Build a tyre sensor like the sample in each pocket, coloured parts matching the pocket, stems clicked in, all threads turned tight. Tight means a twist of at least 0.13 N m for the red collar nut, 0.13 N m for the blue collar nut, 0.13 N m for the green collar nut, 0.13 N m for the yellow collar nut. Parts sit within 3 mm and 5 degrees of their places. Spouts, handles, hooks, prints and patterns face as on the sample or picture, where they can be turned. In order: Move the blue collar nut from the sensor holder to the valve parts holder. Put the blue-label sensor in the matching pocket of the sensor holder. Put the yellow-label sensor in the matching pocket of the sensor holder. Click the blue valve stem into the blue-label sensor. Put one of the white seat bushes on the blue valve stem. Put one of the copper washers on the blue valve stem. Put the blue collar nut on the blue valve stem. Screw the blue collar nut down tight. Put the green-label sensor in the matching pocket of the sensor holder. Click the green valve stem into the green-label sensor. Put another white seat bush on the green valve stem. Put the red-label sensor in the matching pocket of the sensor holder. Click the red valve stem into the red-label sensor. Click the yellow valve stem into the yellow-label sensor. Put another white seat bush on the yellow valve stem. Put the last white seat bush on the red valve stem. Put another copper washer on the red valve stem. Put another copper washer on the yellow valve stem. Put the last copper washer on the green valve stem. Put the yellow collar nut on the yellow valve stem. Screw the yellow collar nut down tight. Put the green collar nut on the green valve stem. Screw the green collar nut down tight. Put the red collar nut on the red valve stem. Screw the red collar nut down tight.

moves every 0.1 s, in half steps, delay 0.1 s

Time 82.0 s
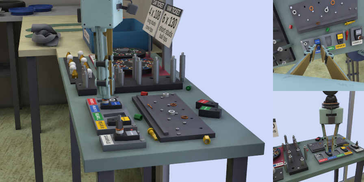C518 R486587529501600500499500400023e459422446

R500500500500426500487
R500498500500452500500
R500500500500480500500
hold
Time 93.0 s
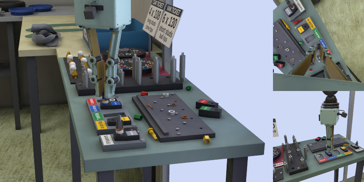C518 R486587529500600500415500553013e459423447

R500500500502580499500
R502500499502580499500
R502500499500580500500
R501500502500580500500
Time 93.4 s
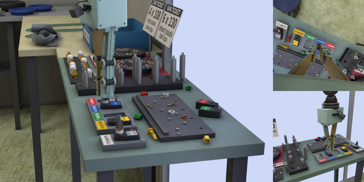C518 R486587529501600500469500595013e459422447

R501500502500580500500
R501502502502578499500
R500502500502578499500
R500500500502580499500
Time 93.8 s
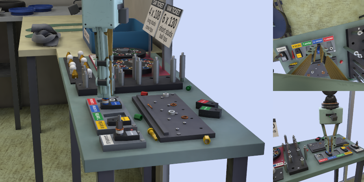C518 R486587529500600500530500596013e459423447

R501500502500580500500
R501500502500580500500
R501502502502580499500
R502502499502578499500
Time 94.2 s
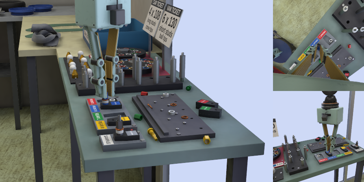C518 R486587529500600499580501560013e459423447

R502500499502578499500
R500500500500580500500
R500500500500574500510
R500500500500548500509
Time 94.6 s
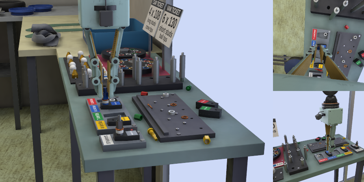C518 R486588529500600500600500504013e459423447

R500500500502520499500
hold
R500500500499500498500
hold
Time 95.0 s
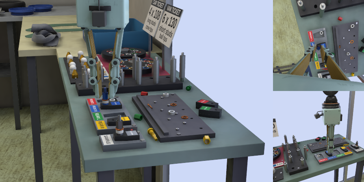C518 R486588529500600501599500488022e459422446

hold
hold
hold
hold
R500500500500466500500
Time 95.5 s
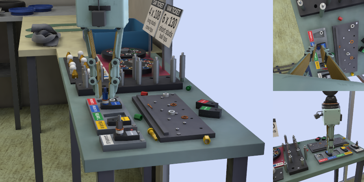C518 R486588529501600500599499488022e459423447

R500500500500434500500
R500500500500424500500
R500500500500424500500
R500500500500422500500
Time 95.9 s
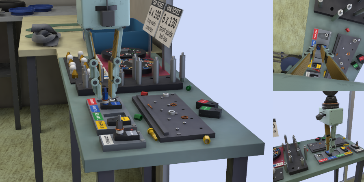C518 R486588529501600500591499542022e459422447

R500500500500422500500
R500500500498424501500
R500498500498424501500
R500500500500424500500
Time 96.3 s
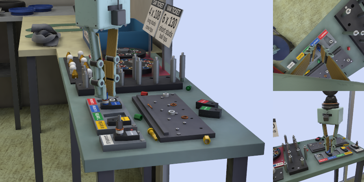C518 R486588529500600500551500586022e459423447

R500500500500424500500
R500500500500422500500
R500500500500422500500
R500500500500424500500
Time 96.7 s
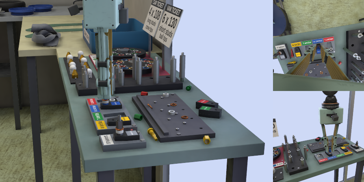C518 R486587529500600500494500600022e459423447

R500500500500424500500
R500500500500424500500
R500500500500424500500
R500500500499424498500
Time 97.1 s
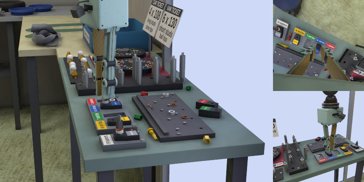C518 R486588529500600500439500579022e459423447

R500498500499422498500
R500500500500422500500
R502500499500424500500
R500500500500424500500
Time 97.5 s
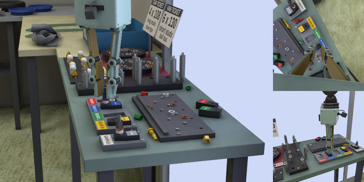C518 R486587529500600500405500531022e459423447

R498500501500424500500
R500500500500424500500
R500500500500422500500
R500498500500422500500
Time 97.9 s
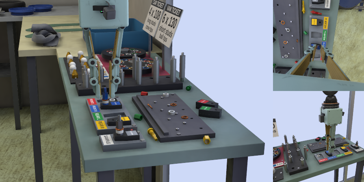C518 R486587529500600500402500479022e459422447

R500500500500424500500
R500500500500424500500
R500500500500424500500
R500500500500424500500
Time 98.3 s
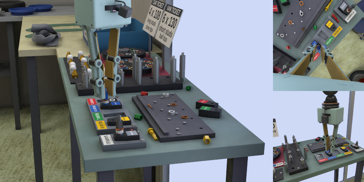C518 R486587529500600500436500423022e459422447

R500500500500424500500
R500500500499422498500
R500498500499422498500
R500500500500424500500
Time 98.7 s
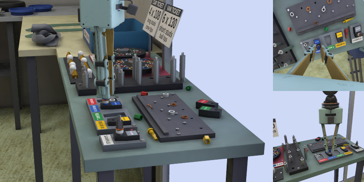C518 R486587529501600500491500400022e459422447

R502500499500424500500
R500500500500424500500
R500500500500428500486
R500500500500454500500
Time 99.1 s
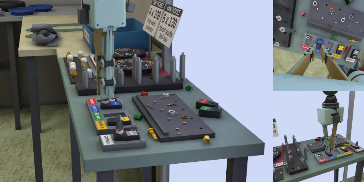C518 R486587529501600500548500412022e459422446

R500500500500482500500
hold
R500500500500500500500
R500500500500500500500
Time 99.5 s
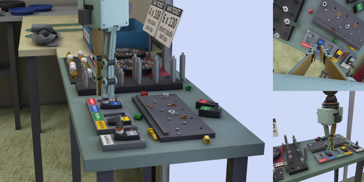C518 R486587529501600500555500416012e459422446

hold
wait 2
R500500500500532500500
R500500500500566500500
R500500500500578500500
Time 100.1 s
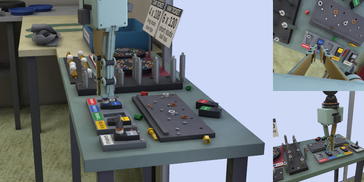C518 R486587529501600500532500405012e459422447

R500500500500578500500
R500500500500576500500
R500500500500576500500
R502500499500578500500
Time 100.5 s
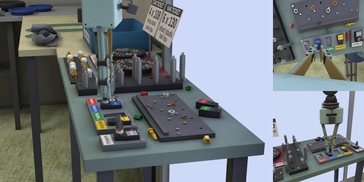C518 R486587529500600500481500402012e459422447

R502500499500574500500
R500500500500556500500
R500500500500538500500
R500500500500528500500
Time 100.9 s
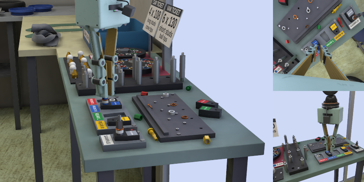C518 R486587529500600500436500423012e459422446

R500500500500526500500
R500500500500528500500
R500500500500494500500
hold
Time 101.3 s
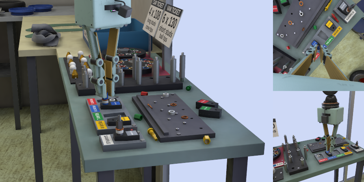C518 R486587529500600500429500430012e459422447

hold
hold
hold
R500500500500532500500
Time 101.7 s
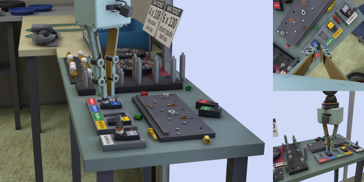C518 R486587529500600500430500428012e459423447

R500500500500564500500
R500500500500576500500
R500500500500576500500
R500500500500558500500
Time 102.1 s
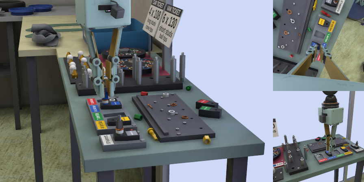C518 R486587529500600500404500472012e459423447

R500500500500540500500
R500500500500530500500
R500500500500528500500
R500500500500530500500
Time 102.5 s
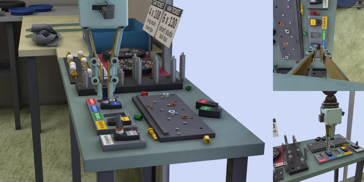C518 R486587529500600500400500496012e459423447

R500500500500530500500
R500500500500530500500
R500500500500530500500
R500500500500530500500
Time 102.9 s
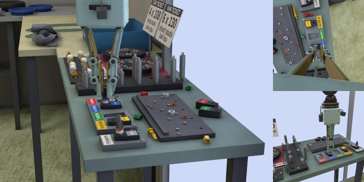C518 R486587529500600500401500516012e459423447

R500500500500530500500
R500500500500530500500
R500500500500530500500
R500500500500530500500
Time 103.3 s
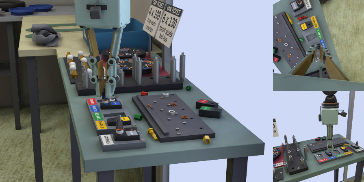C518 R486587529500600500406500535013e459423447

R500502500500530500500
R500502500500530500500
R500502500500530500504
R502502499500530500500
